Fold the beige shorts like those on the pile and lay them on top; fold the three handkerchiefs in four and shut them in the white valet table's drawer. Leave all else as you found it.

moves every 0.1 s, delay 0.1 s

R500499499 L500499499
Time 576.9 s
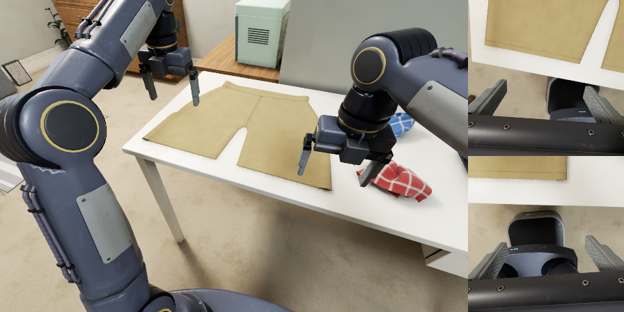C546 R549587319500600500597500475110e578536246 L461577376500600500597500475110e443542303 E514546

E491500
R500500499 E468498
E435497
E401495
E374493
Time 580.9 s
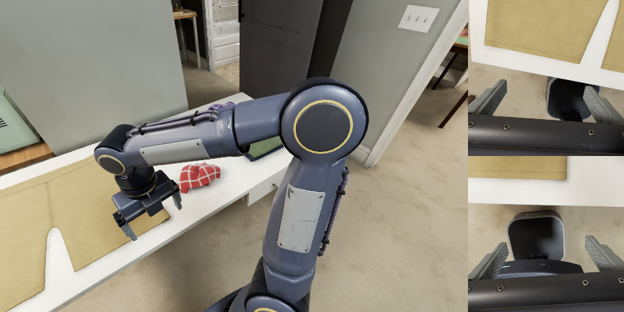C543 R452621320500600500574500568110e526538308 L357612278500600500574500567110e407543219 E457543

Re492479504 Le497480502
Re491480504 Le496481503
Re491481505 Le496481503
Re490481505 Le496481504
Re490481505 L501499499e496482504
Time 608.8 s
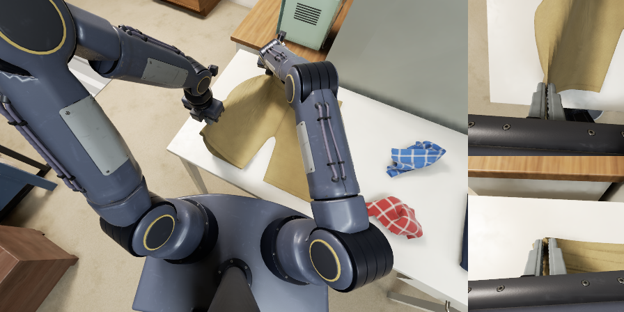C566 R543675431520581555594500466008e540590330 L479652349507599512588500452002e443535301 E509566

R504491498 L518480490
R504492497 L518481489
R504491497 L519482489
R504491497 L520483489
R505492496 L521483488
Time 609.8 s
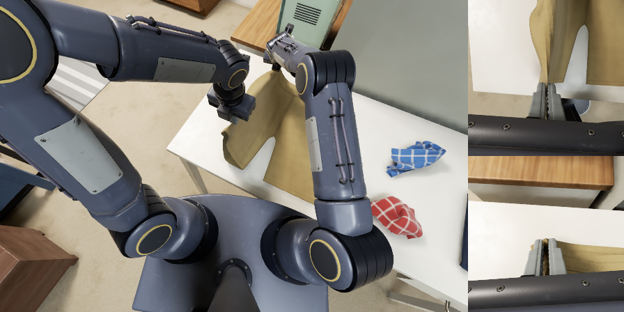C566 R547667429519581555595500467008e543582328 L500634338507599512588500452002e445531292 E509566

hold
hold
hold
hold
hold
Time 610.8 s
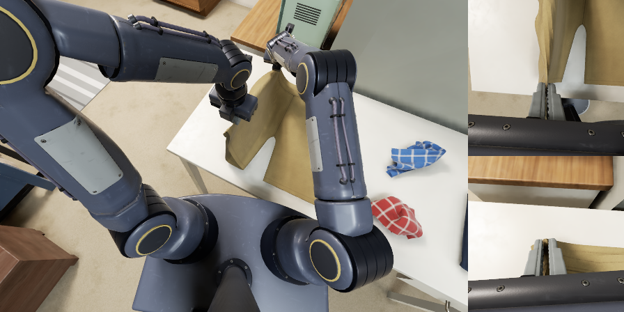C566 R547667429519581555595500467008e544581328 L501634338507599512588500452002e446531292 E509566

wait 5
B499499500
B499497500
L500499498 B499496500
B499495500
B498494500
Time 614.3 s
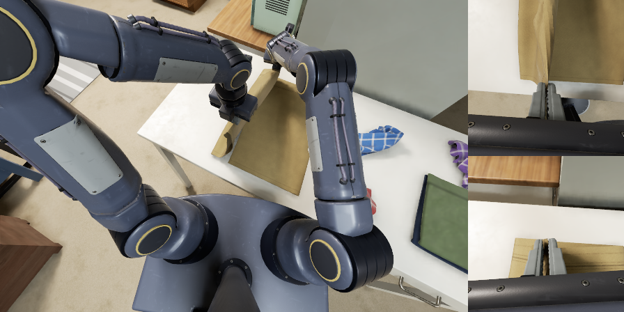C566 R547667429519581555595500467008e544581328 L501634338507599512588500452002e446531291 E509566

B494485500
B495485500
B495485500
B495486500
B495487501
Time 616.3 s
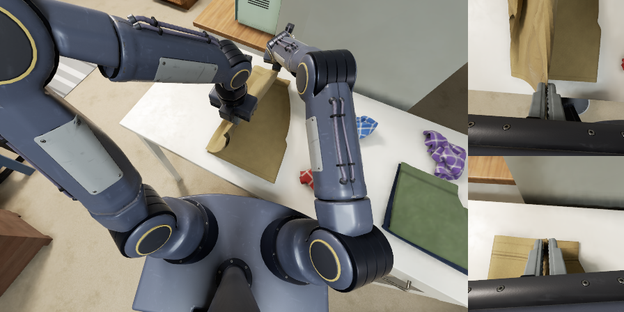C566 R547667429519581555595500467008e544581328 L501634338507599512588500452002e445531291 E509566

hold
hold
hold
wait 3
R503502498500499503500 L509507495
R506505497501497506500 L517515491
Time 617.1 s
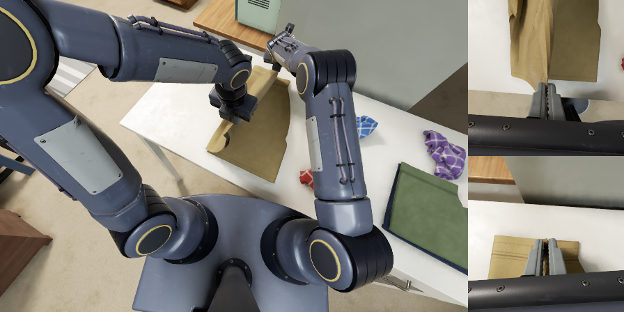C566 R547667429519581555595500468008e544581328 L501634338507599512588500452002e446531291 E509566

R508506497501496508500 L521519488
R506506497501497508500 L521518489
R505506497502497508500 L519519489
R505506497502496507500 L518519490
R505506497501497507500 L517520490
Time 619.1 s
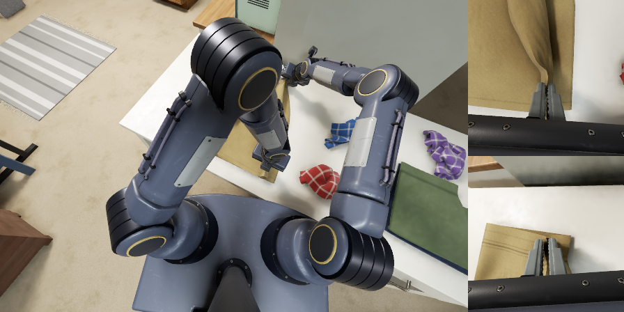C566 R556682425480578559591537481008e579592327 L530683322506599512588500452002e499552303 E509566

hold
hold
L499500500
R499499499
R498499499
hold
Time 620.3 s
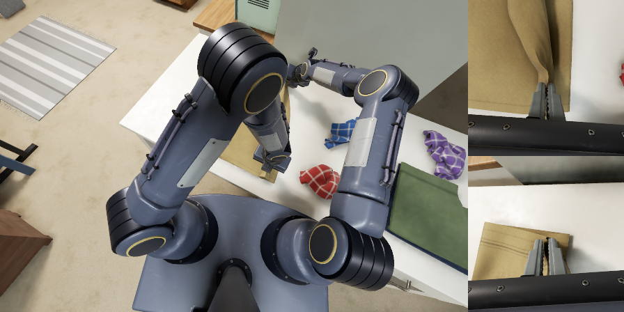C566 R556683425480579559591537481008e580592327 L532685321507599512588500452009e502554303 E509566

R506500496 L507500495
R506498495500500500507 L507499495
R506498495 L507499495
R506498496 L507499495500500500505
R507498495 L507499495
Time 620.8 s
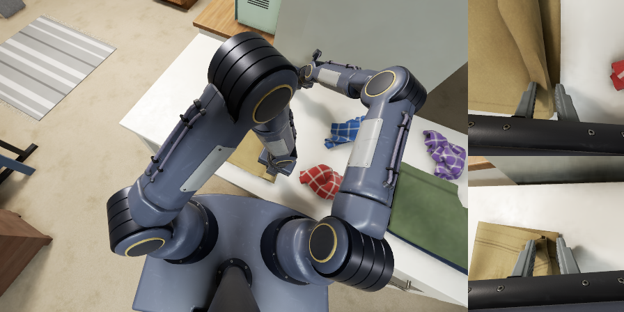C566 R560684423480579559591537481030e583592325 L535686319507599513588500452026e505555300 E509566

R507498495500500500504 L508498495500500500503
R506497495 L508498495
R506497496 L506498495
R505497496 L505498495
R504497496500500499503 L505497496500500500503
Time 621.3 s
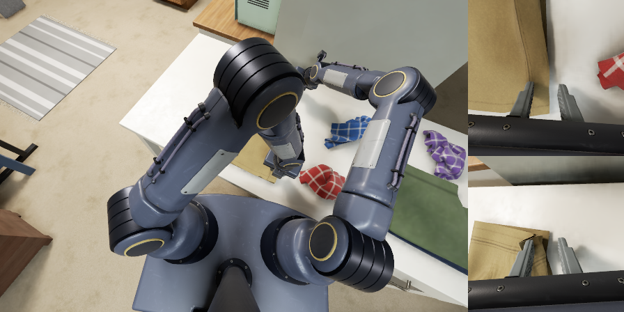C566 R563683421480579559591537481034e587591324 L539685317506599513588501452034e506555298 E509566

R504496496 L504497497
R504495495 L504496497
R504494495 L504495497
R504493495 L504494497
R503493495 L503493497
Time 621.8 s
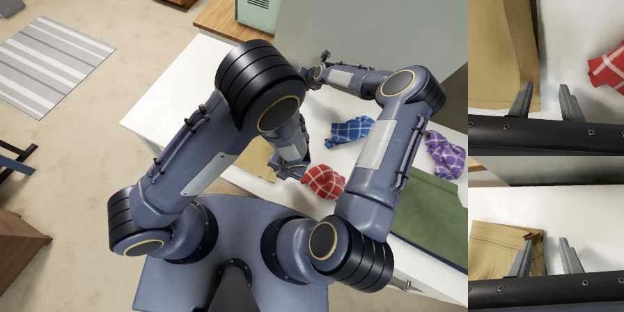C566 R566681419481579559591536481037e588588322 L542683315506599513588501452037e506555297 E509566

R503492495500500500503 L503492497500500499503
R503491496 L503491497
R503491495 L502491497
R502490495 L502491498
R501490496 L501491498
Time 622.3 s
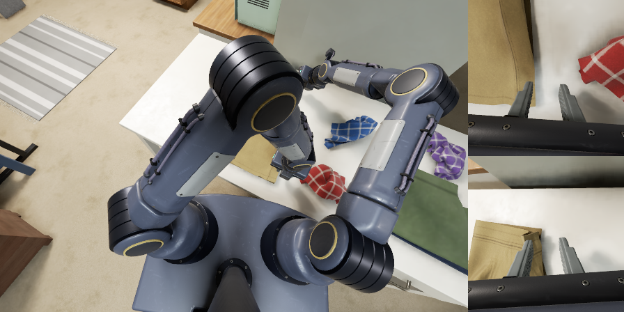C566 R568678416481579559591536481037e590585320 L544680314507599513588500452040e505552296 E509566

R500494497
hold
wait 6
L499499500
hold
hold
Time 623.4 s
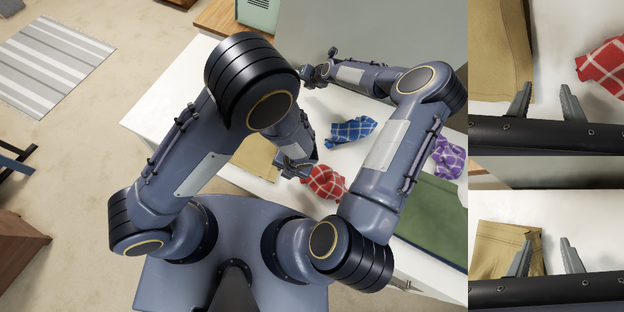C566 R569675416481579559591536481040e591583319 L545677314507599513588500452040e503551296 E509566

hold
R503484486501500500504 L492483502500501500504
R508469474501500500507 L485468506500501500507
R510462467 L480461508
R508467468500500501511 L479465509500500501505
R507473470499500500500 L479470511
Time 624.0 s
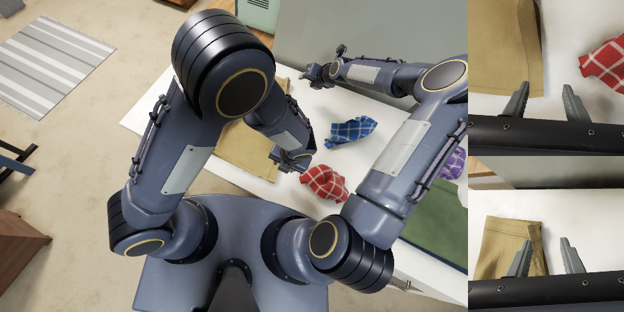C566 R571667409481578560591536481040e594572311 L541669316507599513587500451047e493544296 E509566

R507477471498499499500 L478476512e466488508
R504481471496495497500 L476481512499503501500e468491511
R503484470493492495500 L475484514498505501500e470493510
R503487470491491494500 L475486514498506501500e472495508
R503488469490490493500 L474486515498506502500
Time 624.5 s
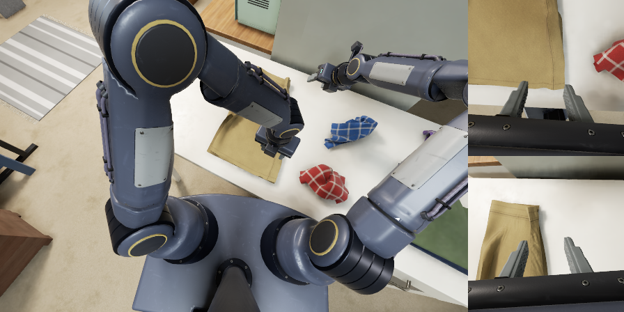C566 R575654392481582554593532485051e598559298 L529655323506599511585500448050e476537300 E509566

R502488470490490493500 L473487516498505502500
R502488471490490493500 L473488517498505501500
R502489471490490493500 L471489518498506501500
R502490471490490494500 L471490519498506502500
R502491472491491494500 L470490520499506502500
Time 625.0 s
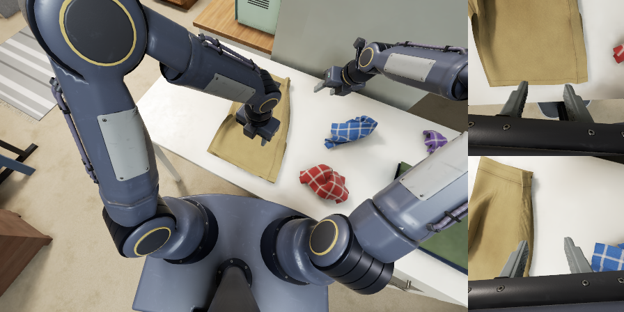C566 R577648376484592535598518498051e596551290 L515648332505600507579500439050e461536303 E509566

R502491472491491493500 L469491522499506502500
R501492472490490493500 L468492522498506502500
R500493472490490493500e498495494 L467493524498505501500
R500495473490490493500 L466494525498505501500
R499496474491491493500 L465496525498506502500
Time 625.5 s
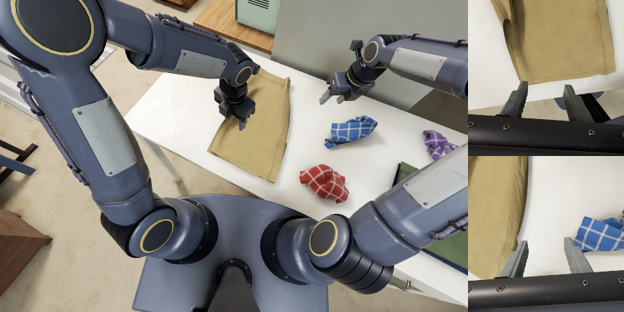C566 R578644363489598518599509512051e594547285 L500644343502600503573501432050e449536305 E509566

R498497475491491494500 L465497526499506502500
R498497477491491494500 L466498526499505502500
R498499485494494496500 L478498516499503501500
R499499494
hold
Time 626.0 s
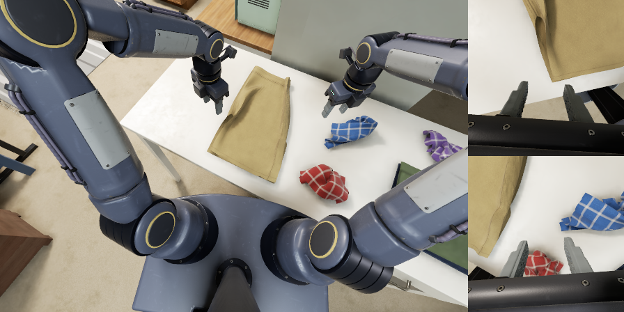C566 R578643350500600501596500528051e592544283 L482642357500600499566500425050e442538307 E509566

hold
hold
hold
R491506502501495501503 L503502506501506499503
R483512506502489501507 L506504513501512498505
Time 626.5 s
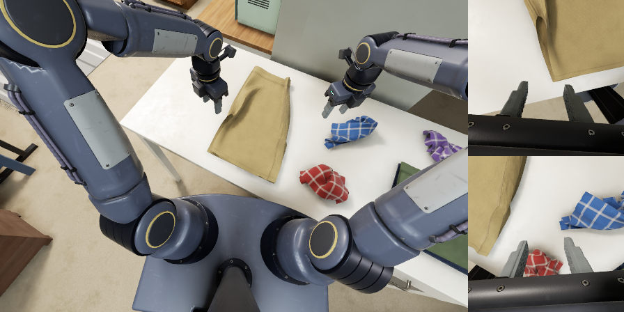C566 R578643350500600501596500528051e592544283 L482642358500600500565500424050e442538307 E509566

R480514508502486501500 L507505515500515498500
R480514507502486501511 L507505515501515498507
R480515506502486502500 L508506514501515498500
R480515506502487502504 L508507513501515498503
R481515507502487501500 L508508512501515498500
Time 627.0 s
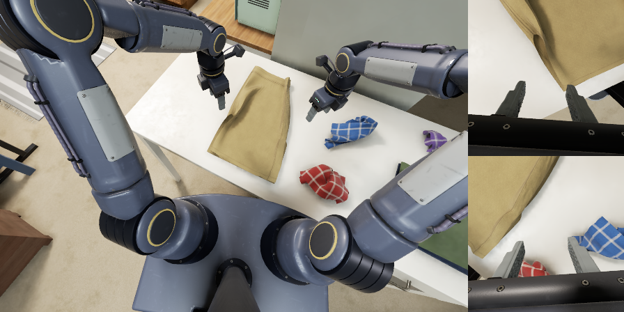C566 R567651354496600503586501551066e592548290 L487646366503600500542499409060e443542314 E509566

R482515507502487501504 L507508512501515498500
R482515507502486502500 L508508511501515498500
R482515506502486502504 L508509511501515499505
R482516506502487502500 L509510511501515498500
R482516506502487501503 L508511510501514498503
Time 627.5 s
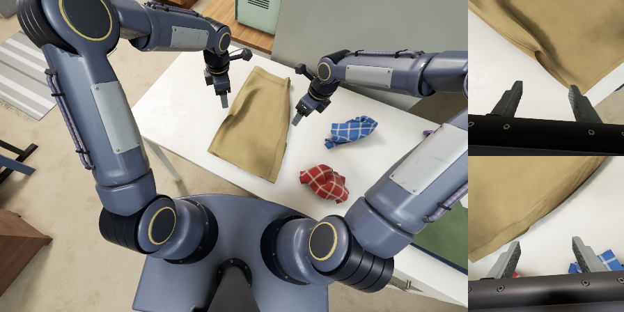C566 R559659358493600505572502569074e592554298 L490650372506600500518499402065e444548321 E509566

R482516507503487501500 L508511509501514498500
R482516506503487502504 L508510509501515498500
R483517506502487502500 L508511509501515498500
R483518506501489501500 L508511508501515498500
R483518506501493501500 L509513507500515498500
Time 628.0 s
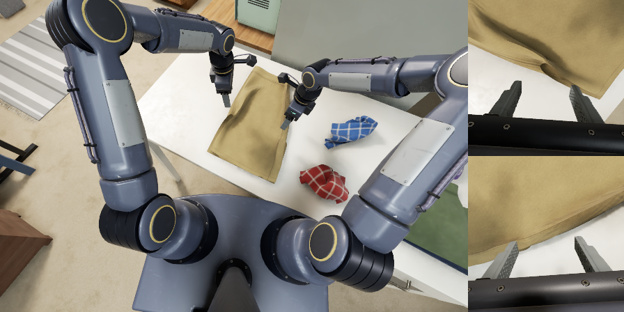C566 R550668362489599507554500584081e590561306 L495656377510600499491500400068e445555328 E509566

R484517506 L509514507500515499500
R485518507 L509515506500515499500
R485519508 L510516505500515498500
R485519507e490517516 L510517504500515498500
R487517507e491517514 L510517503500514499500
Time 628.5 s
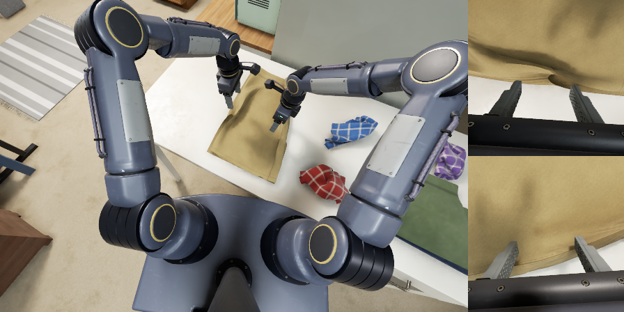C566 R540679366488599506548500588081e586569315 L501665381512599495461500408068e447564335 E509566

R492510504e494511509 L506510502500508499500
Re498504503 L502503500
L500499499500500500500
L500499498
R500500499
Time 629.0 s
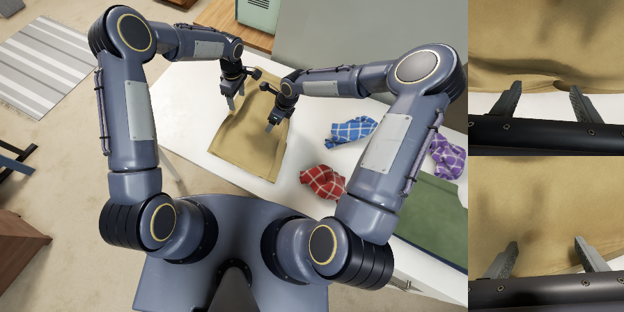C566 R538683368488599507548500588081e583573318 L503669382512599494452500412068e448569338 E509566

hold
hold
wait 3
R500501499
R500503499
R500505499
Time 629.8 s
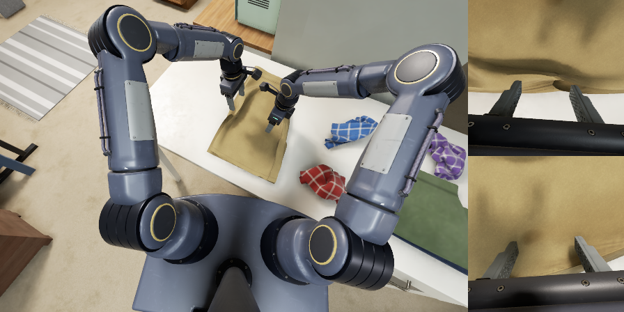C566 R538684368488599507548500588081e583574318 L503669382512599493452500412068e448569338 E509566

R500505499
R500505499
R500504499
R500504499
R500505499
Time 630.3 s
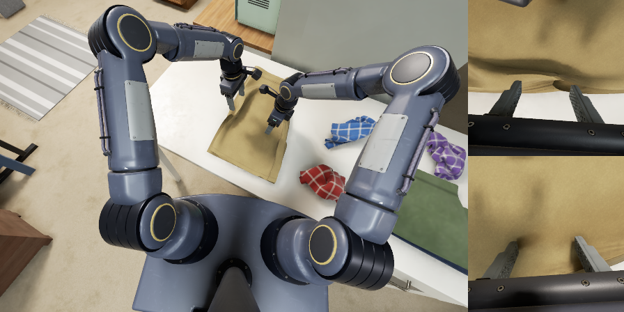C566 R538686368488599507548500588081e583575319 L503669382512599493452500412068e448569338 E509566

R500506499
R500505499
R500504499
R500499499
hold
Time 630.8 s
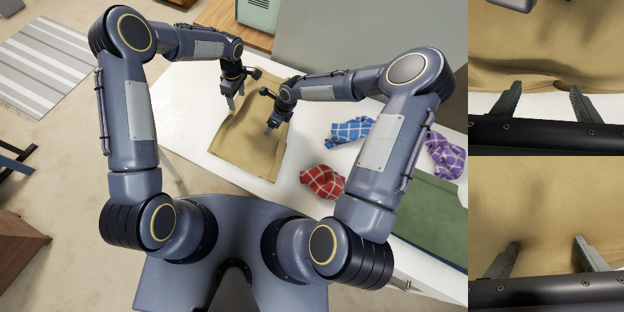C566 R538689368488599507548500588081e582577320 L503669382512599494452500412068e448569338 E509566

hold
hold
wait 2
R503500497
R505500496
R507500496
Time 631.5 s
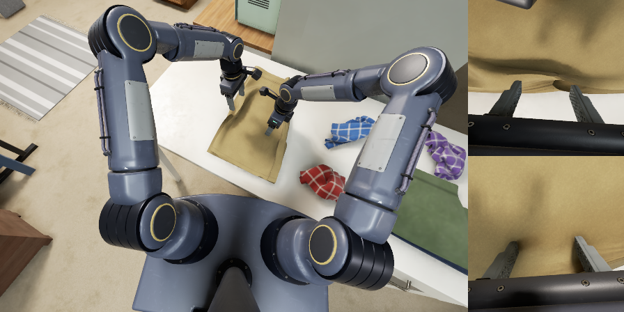C566 R538688367488599507548500588081e583576320 L503669382512599493452500412068e448569338 E509566

R506499496
R506499495
R506500495
R506500496
R506499496
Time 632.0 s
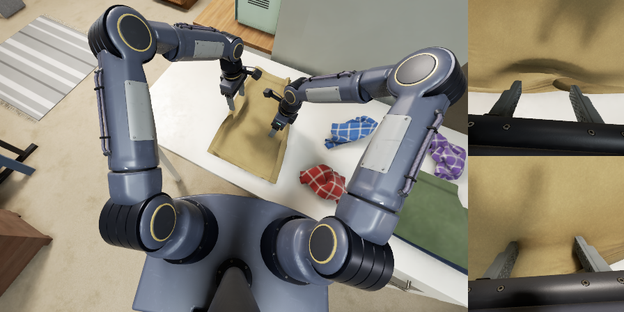C566 R542688365488599507548500588081e585575319 L503669382512599493452500412068e448569338 E509566

R506499496
R506500495
R506500495
R506499496
hold
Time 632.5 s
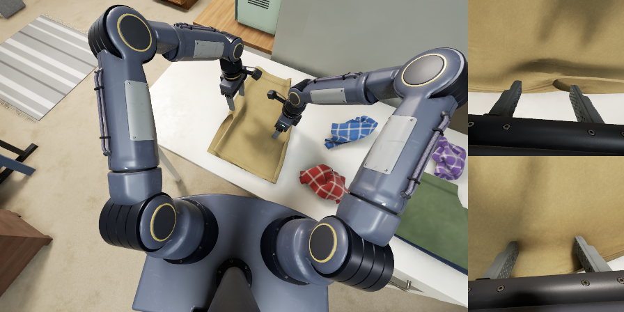C566 R545688364488599507548500588081e587574317 L503669382512599493452500412068e448569338 E509566

hold
R500500499
hold
R500499499500500499495
R499494499
R498490498500500500490
R496492498
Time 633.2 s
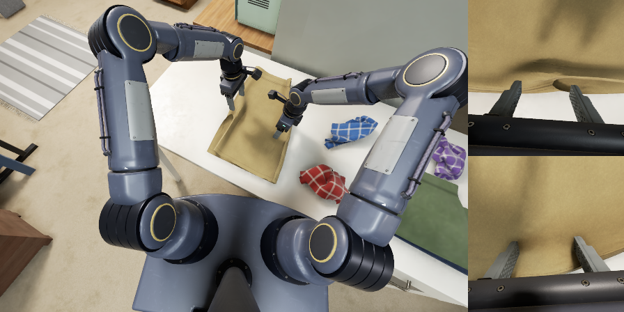C566 R546687363488599506548500588076e587573316 L503669382512599493452500412068e448569338 E509566

R495496497501499500496
R493499494
R492501492500500500500
R494501494
hold
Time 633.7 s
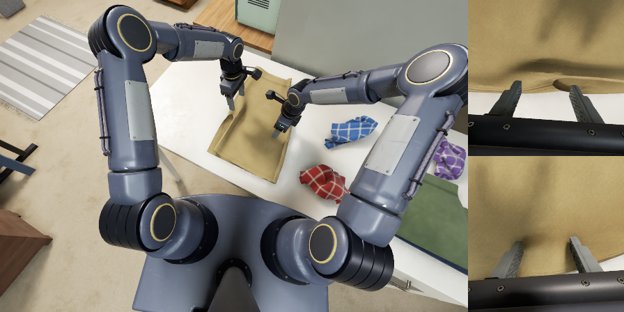C566 R543686361488599507548500588067e586571316 L503669382512599493452500412068e448569338 E509566

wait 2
R500501499
R499504500
R499506500
R500505499
R500505499
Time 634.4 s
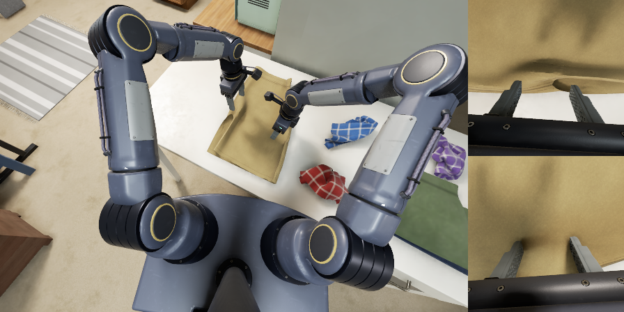C566 R542687361488599507548500588067e585572317 L503669382512599493452500412068e448569338 E509566

R500505499
R500506499
R500499499
R500499499
hold
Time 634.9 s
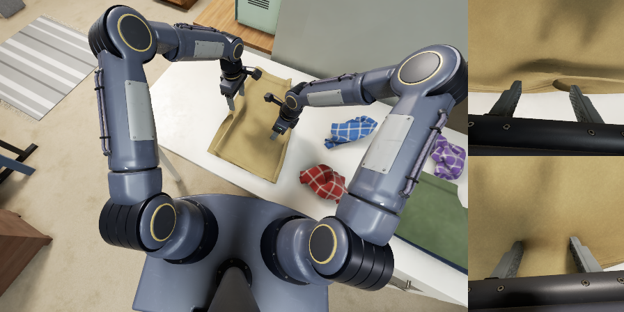C566 R542688361488599507548500588067e585573318 L503669382512599494452500412068e448569339 E509566

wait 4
R500502499
hold
R500502499
hold
hold
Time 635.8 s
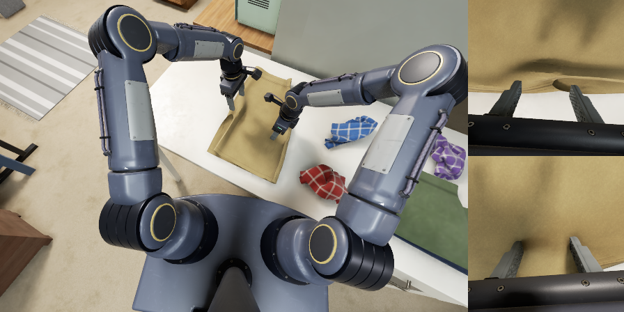C566 R542689361488599507548500588067e585573318 L503669382512599494452500412068e448569339 E509566

R500503499500500500493
hold
R500502499500500500493
hold
R500503499
hold
R500503498500500500493
hold
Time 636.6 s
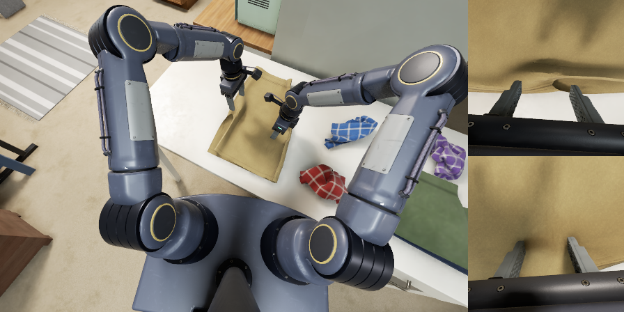C566 R542689361488599507548500588060e585573318 L503669382512599494452500412068e448569339 E509566

R500502498
hold
R500503499500500500494
hold
hold
hold
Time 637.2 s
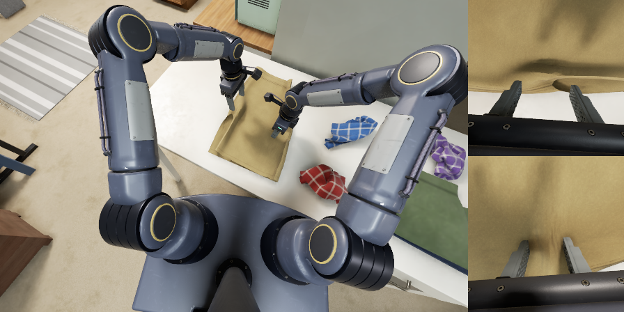C566 R542689361488599507548500588048e585573318 L503669382512599494452500412068e448569339 E509566

R500503498500500500494
hold
hold
hold
R500502498500500500493
hold
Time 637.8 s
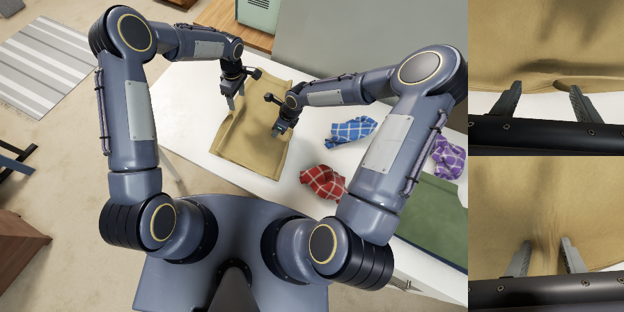C566 R542689361488599507548500588036e585573318 L503669382512599493452500412068e448569339 E509566

R501503499
hold
R500503498500500499494
hold
R500503498500500500500
hold
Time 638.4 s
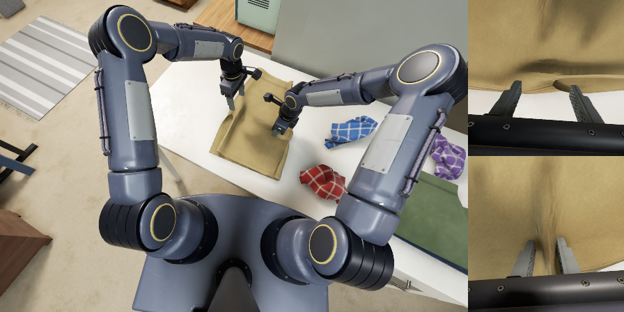C566 R542689361489599507548500588030e584573318 L503669382512599494452500412068e448569339 E509566

R500503498500500500493
hold
hold
hold
R500502498500500500493
hold
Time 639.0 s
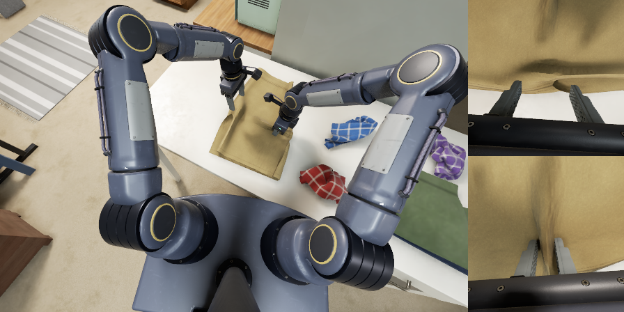C566 R542689361488599507548500588024e584573318 L503669382512599493452500412068e448569339 E509566

R500503498
hold
R500503498500500500493
hold
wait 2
R500503497499499500493
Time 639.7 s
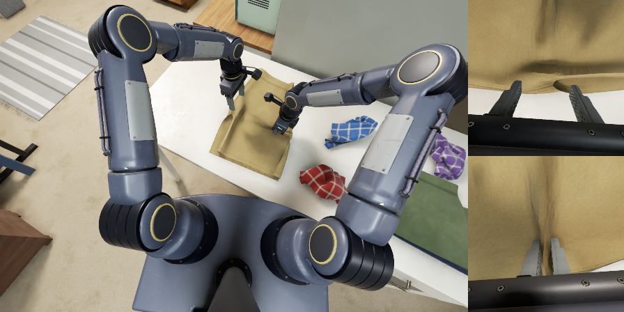C566 R542689362488599507548499588014e584573318 L503669382512599494452500412068e448569339 E509566

R500503497499499500493
R500503497500500500495
R500503497500500500495
R500503497499500500495
hold
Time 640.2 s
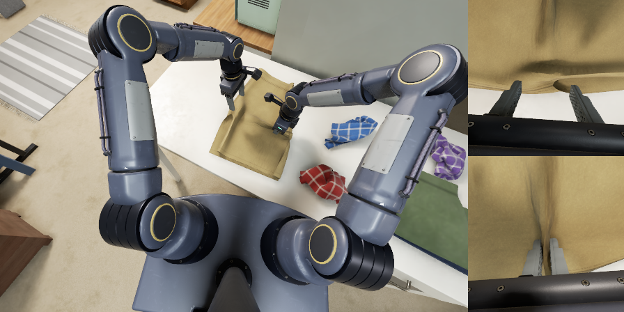C566 R542689362488599508548499588011e585573317 L503669382512599493452500412068e448569338 E509566

hold
hold
hold
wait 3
L507506497
L513514494
